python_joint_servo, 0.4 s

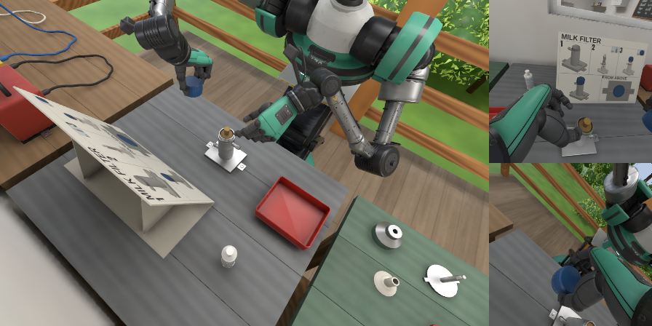R joints 129 38 -121 83 135 -115 -148, 445 -231 1037, 0 1 -100, -99 -14 0, 47, tips 15 15 124, 24 77 125, 6 76 125, -10 43 56, -22 42 51. L joints 45 21 -38 130 26 -88 85, 468 -36 1025, 13 -68 -72, -98 -19 0, 25, tips 15 -19 124, 16 -74 125, 6 -43 74, -10 -41 66, -22 -39 60. Torso joints 228. Base. Camera 825 174 1480, -49 -26 -83, -58 81 9
right.servo_j([2.260, 0.659, -2.116, 1.453, 2.354, -2.006, -2.578])
right.gripper.move(0.047)
right.move_thumb(0.015, 0.015, 0.124)
right.move_index(0.024, 0.077, 0.125)
right.move_middle(0.006, 0.076, 0.125)
right.move_ring(-0.010, 0.043, 0.056)
right.move_little(-0.022, 0.042, 0.051)
left.servo_j([0.785, 0.372, -0.662, 2.270, 0.453, -1.529, 1.483])
left.gripper.move(0.025)
left.move_thumb(0.015, -0.019, 0.124)
left.move_index(0.016, -0.074, 0.125)
left.move_middle(0.006, -0.043, 0.074)
left.move_ring(-0.010, -0.041, 0.066)
left.move_little(-0.022, -0.039, 0.060)
torso.move(0.228)
base.move(0.000, 0.000, 0.000)

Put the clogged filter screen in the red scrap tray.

right.gripper.move(0.032)
right.move_thumb(0.017, 0.043, 0.118)
right.move_index(0.022, 0.063, 0.122)
right.move_middle(0.006, 0.063, 0.121)
right.move_ring(-0.010, 0.042, 0.056)
right.move_little(-0.021, 0.041, 0.051)
left.servo_j([0.765, 0.348, -0.715, 2.232, 0.391, -1.484, 1.494])
left.gripper.move(0.021)
left.move_thumb(0.015, -0.021, 0.124)
left.move_index(0.015, -0.073, 0.125)
left.move_middle(0.007, -0.043, 0.074)
left.move_little(-0.021, -0.039, 0.059)
